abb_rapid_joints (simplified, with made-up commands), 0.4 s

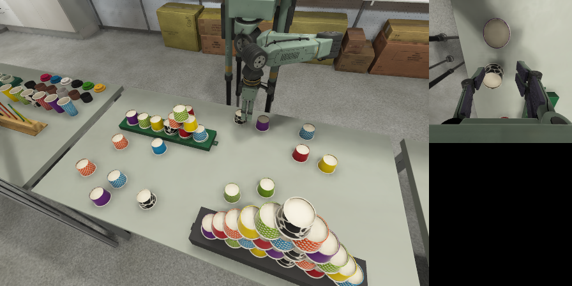R joints -79 98 74 125 -107 -98 42, 588 99 904, 0 -1 -100, 100 0 0, 62. Torso joints 607. Base. Camera 1234 217 1517, -57 -26 -78, -33 94 -7
MoveAbsJ [-79.4,98.2,73.6,124.9,-106.6,-98.0,42.1], v10, fine, tool0;
g_MoveTo 61.6;
Set_torso [607.0];
Set_base [0.0,0.0,0.0];

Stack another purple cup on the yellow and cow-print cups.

MoveAbsJ [-88.1,98.9,76.4,122.1,-104.9,-96.4,54.2], v200, fine, tool0;
